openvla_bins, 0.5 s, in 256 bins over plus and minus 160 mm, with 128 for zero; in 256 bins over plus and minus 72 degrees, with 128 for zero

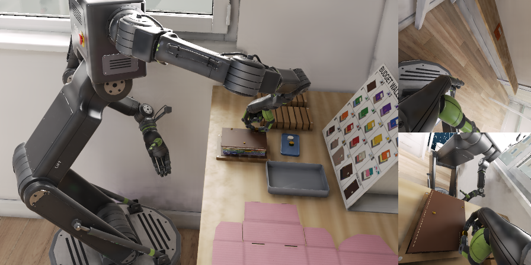R 185 -4 1576, -3 86 51, -88 -27 40, 3, tips 15 34 107, 18 59 109, 6 45 63, -10 43 56, -22 42 51. L -147 106 1794, 1 57 -82, -51 -70 -50, 96, tips 15 12 123, 21 -106 124, 4 -106 125, -13 -107 122, -28 -104 102. Base. Camera 1616, 3 -86 -51

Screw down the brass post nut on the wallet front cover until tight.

128 128 128 128 141 137 0 128 128 128 128 128 128 128 128 128 128 128 128 128 128 128 128 128 128 128 128 128 255 128 128 128 128 128 128 128 128 128 128 128 128 128 128 128 128 128 128
